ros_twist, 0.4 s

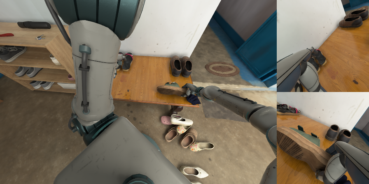R 616 60 484, -17 28 -94, 77 63 4, 28, tips 15 21 122, 21 65 123, 4 64 122, -12 63 119, -28 63 108. L 356 452 658, 0 0 -100, -91 -41 0, 93, tips 15 37 105, 21 -130 99, 4 -132 103, -13 -133 100, -32 -124 77. Camera 101 47 1104, 39 36 -85, 68 -73 0

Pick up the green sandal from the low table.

right_twist: {linear: {x: -0.001, y: -0.001, z: 0.007}, angular: {x: 0.00, y: -0.01, z: 0.00}}
right_gripper: {position: 0.014}
right_thumb: {thumb_x: 0.000, thumb_y: 0.005, thumb_z: -0.003}
right_index: {index_x: 0.000, index_y: 0.000, index_z: 0.000}
right_middle: {middle_x: 0.000, middle_y: 0.000, middle_z: 0.000}
right_ring: {ring_x: -0.001, ring_y: 0.000, ring_z: -0.001}
right_little: {little_x: 0.000, little_y: -0.002, little_z: 0.000}
left_twist: {linear: {x: 0.004, y: -0.003, z: 0.000}, angular: {x: -0.02, y: 0.01, z: 0.01}}
left_gripper: {position: 0.093}
left_thumb: {thumb_x: 0.000, thumb_y: -0.010, thumb_z: 0.009}
left_index: {index_x: 0.000, index_y: 0.015, index_z: 0.014}
left_middle: {middle_x: 0.000, middle_y: 0.016, middle_z: 0.014}
left_ring: {ring_x: 0.000, ring_y: 0.015, ring_z: 0.013}
left_little: {little_x: 0.004, little_y: 0.012, little_z: 0.014}
